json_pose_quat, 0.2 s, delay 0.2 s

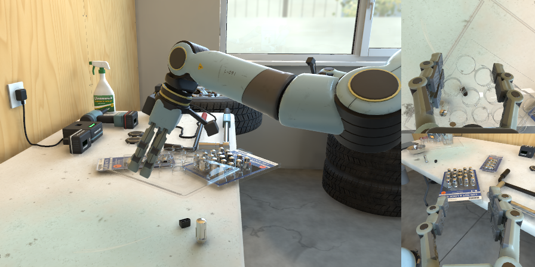R 617 -10 928, 7 98 -20, 100 -7 -1, 57. L 496 657 879, 32 28 -91, 66 -75 0, 68. Camera -74 992 1135, 73 -62 -28, -65 -76 0
{"right": {"position": [0.617, -0.010, 0.928], "rotation": [0.434, -0.568, -0.526, -0.461], "gripper": 0.057}, "left": {"position": [0.496, 0.657, 0.879], "rotation": [0.077, -0.913, -0.347, -0.203], "gripper": 0.068}}

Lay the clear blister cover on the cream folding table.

{"right": {"position": [0.616, -0.010, 0.928]}, "left": {"position": [0.456, 0.747, 0.859], "rotation": [0.122, -0.814, -0.537, -0.183], "gripper": 0.052}}
